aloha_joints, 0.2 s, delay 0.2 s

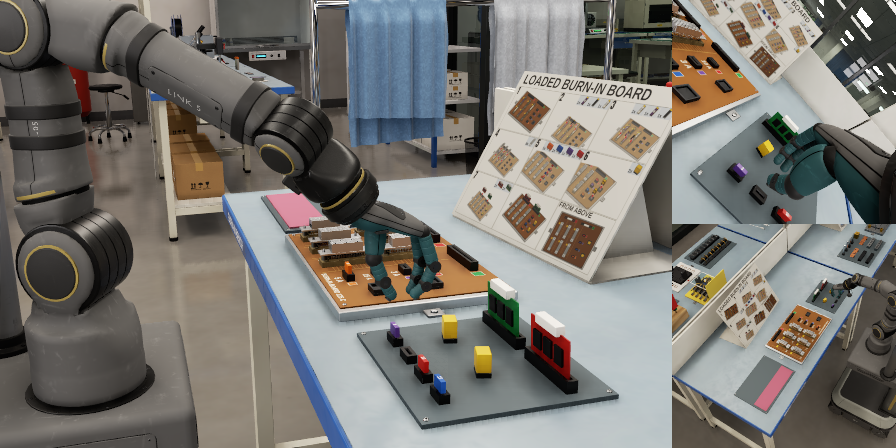R joints 26 -11 -4 130 38 31 -58, 411 -125 883, 7 0 -100, 100 0 7, 13, tips 12 27 104, 18 52 105, 4 52 105. Torso joints 395. Base. Camera 143 -912 1185, 23 94 -26, 97 -25 -3
[0.462, -0.200, -0.069, 2.260, 0.670, 0.549, -1.020, 0.16, 0.012, 0.027, 0.104, 0.018, 0.052, 0.105, 0.004, 0.052, 0.105, 0.395, 0.000, 0.000, 0.000]

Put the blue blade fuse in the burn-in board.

[0.550, 0.070, -0.270, 2.021, 0.851, 0.711, -1.377, 0.16, 0.012, 0.027, 0.104, 0.018, 0.052, 0.105, 0.004, 0.052, 0.105, 0.395, 0.000, 0.000, 0.000]
